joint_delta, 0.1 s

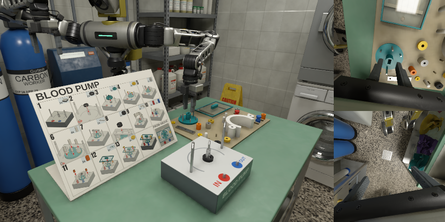R joints 122 52 -90 128 -59 98 -102, 295 -172 314, 0 0 -100, 0 100 0, 110. L joints 95 131 -116 139 70 -78 -20, 149 422 71, 0 0 -100, 53 85 0, 34. Torso joints 477. Base. Camera 1026 580 440, -88 -26 -40, -29 96 1

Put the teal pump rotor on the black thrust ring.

R500500500500500500500500 L498487469487479525508500
